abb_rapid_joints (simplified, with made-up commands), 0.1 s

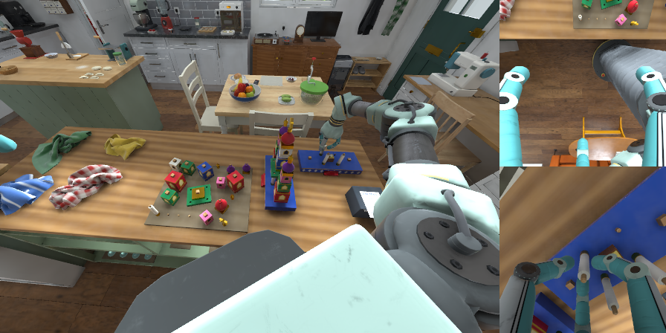R joints 82 62 -108 48 -100 76 -28, 492 -647 96, 6 -7 -100, -98 16 -7, 27, tips 0 -21 146, 19 11 146, -18 10 146. L joints 136 49 -94 104 -109 145 -86, 371 258 532, 0 0 -100, 0 -100 0, 142, tips 0 82 147, 71 -41 147, -71 -41 147. Torso joints 499. Base. Head -26 49. Camera 96 -36 671, 58 -28 -76, -44 -90 0
T_ROB_R: MoveAbsJ [81.8,62.4,-108.1,47.8,-99.5,75.8,-27.5], v10, fine, tool0;
T_ROB_R: g_MoveTo 26.8;
T_ROB_R: Set_thumb [0.0,-21.3,146.1];
T_ROB_R: Set_index [19.0,10.9,145.8];
T_ROB_R: Set_middle [-18.3,10.4,146.1];
T_ROB_L: MoveAbsJ [135.9,48.6,-93.8,103.9,-109.1,144.6,-85.7], v10, fine, tool0;
T_ROB_L: g_MoveTo 142.1;
T_ROB_L: Set_thumb [0.0,82.0,146.6];
T_ROB_L: Set_index [71.1,-41.1,146.5];
T_ROB_L: Set_middle [-71.1,-41.0,146.5];
Set_torso [499.1];
Set_base [0.0,0.0,0.0];
Set_head [-25.9,49.4];

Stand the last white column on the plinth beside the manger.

T_ROB_R: MoveAbsJ [83.0,62.9,-108.4,48.9,-100.3,76.7,-27.2], v50, fine, tool0;
T_ROB_R: g_MoveTo 27.8;
T_ROB_R: Set_thumb [0.0,-21.6,146.1];
T_ROB_R: Set_index [19.1,10.6,146.8];
T_ROB_R: Set_middle [-19.2,10.8,146.1];
Set_base [0.1,0.1,0.0];
Set_head [-25.8,49.4];
